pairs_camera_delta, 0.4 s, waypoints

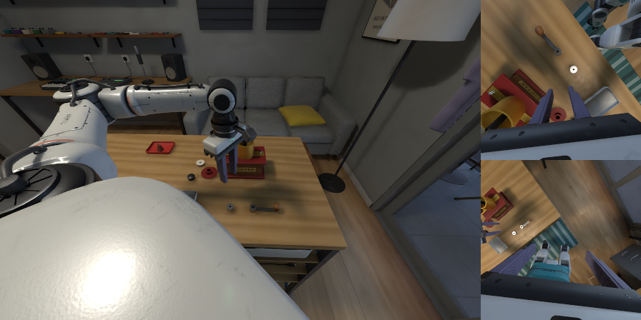R 247 -8 116, 0 74 67, 68 49 -54, 128. L -40 47 535, 0 74 68, -58 55 -60, 39. Base. Head 47 42. Camera 507, 0 -74 -67

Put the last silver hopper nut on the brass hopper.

R: position x=+1 y=+0 z=+0 | L: position x=+4 y=+88 z=-4 rotation rx=-0.5 ry=-24.2 rz=-22.1 | base forward=+0 left=+0 turn_left=+0.0
